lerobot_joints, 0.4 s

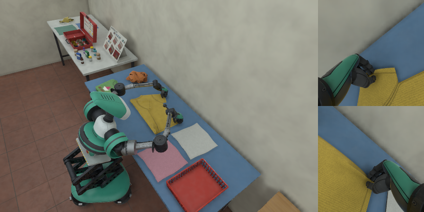R joints 130 38 -102 86 73 -64 53, 719 -147 15, 0 -1 -100, 100 0 0, 7, tips 15 35 124, 21 57 126, 4 57 125, -12 56 122, -28 58 110. L joints 120 25 -89 52 74 -62 31, 811 180 15, 0 0 -100, -100 0 0, 8, tips 15 -35 124, 21 -57 126, 4 -58 125, -12 -55 122, -28 -60 109. Torso joints 54. Base. Camera -182 -1004 1395, 44 56 -70, 82 -56 7
{"right_j1.pos": 129.8, "right_j2.pos": 38.0, "right_j3.pos": -102.1, "right_j4.pos": 85.9, "right_j5.pos": 73.1, "right_j6.pos": -64.2, "right_j7.pos": 53.3, "right_grip.pos": 7, "right_thumb_x.pos": 15.2, "right_thumb_y.pos": 35.4, "right_thumb_z.pos": 123.9, "right_index_x.pos": 20.8, "right_index_y.pos": 57.1, "right_index_z.pos": 125.6, "right_middle_x.pos": 3.9, "right_middle_y.pos": 56.8, "right_middle_z.pos": 125.2, "right_ring_x.pos": -12.5, "right_ring_y.pos": 55.7, "right_ring_z.pos": 122.0, "right_little_x.pos": -28.1, "right_little_y.pos": 57.7, "right_little_z.pos": 109.5, "left_j1.pos": 119.7, "left_j2.pos": 25.2, "left_j3.pos": -89.2, "left_j4.pos": 52.3, "left_j5.pos": 73.8, "left_j6.pos": -62.5, "left_j7.pos": 30.8, "left_grip.pos": 8, "left_thumb_x.pos": 14.7, "left_thumb_y.pos": -35.0, "left_thumb_z.pos": 123.9, "left_index_x.pos": 20.8, "left_index_y.pos": -57.4, "left_index_z.pos": 125.5, "left_middle_x.pos": 4.2, "left_middle_y.pos": -58.3, "left_middle_z.pos": 124.8, "left_ring_x.pos": -12.3, "left_ring_y.pos": -55.0, "left_ring_z.pos": 122.1, "left_little_x.pos": -27.9, "left_little_y.pos": -59.9, "left_little_z.pos": 109.0, "t1.pos": 53.7, "forward.pos": 0.0, "left.pos": 0.0, "turn_left.pos": 0.0}

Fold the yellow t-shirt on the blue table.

{"right_j1.pos": 129.6, "right_j2.pos": 38.5, "right_j3.pos": -102.2, "right_j4.pos": 86.8, "right_j5.pos": 72.6, "right_j6.pos": -64.1, "right_j7.pos": 53.9, "right_grip.pos": 0, "right_thumb_x.pos": 15.5, "right_thumb_y.pos": 40.8, "right_thumb_z.pos": 124.0, "right_index_x.pos": 20.9, "right_index_y.pos": 48.0, "right_index_z.pos": 124.7, "right_middle_x.pos": 3.9, "right_middle_y.pos": 48.6, "right_middle_z.pos": 125.3, "right_ring_x.pos": -12.5, "right_ring_y.pos": 46.9, "right_ring_z.pos": 121.1, "right_little_x.pos": -27.2, "right_little_y.pos": 49.6, "right_little_z.pos": 109.6, "left_j1.pos": 119.5, "left_j2.pos": 25.8, "left_j3.pos": -89.3, "left_j4.pos": 53.4, "left_j5.pos": 73.6, "left_j6.pos": -62.6, "left_j7.pos": 31.4, "left_grip.pos": 0, "left_thumb_x.pos": 14.6, "left_thumb_y.pos": -41.7, "left_thumb_z.pos": 124.3, "left_index_x.pos": 20.8, "left_index_y.pos": -48.6, "left_index_z.pos": 124.7, "left_middle_x.pos": 4.2, "left_middle_y.pos": -50.3, "left_middle_z.pos": 125.1, "left_ring_x.pos": -12.4, "left_ring_y.pos": -47.0, "left_ring_z.pos": 121.2, "left_little_x.pos": -28.0, "left_little_y.pos": -52.0, "left_little_z.pos": 109.0, "t1.pos": 53.2, "forward.pos": 0.1, "left.pos": 0.0, "turn_left.pos": 0.0}
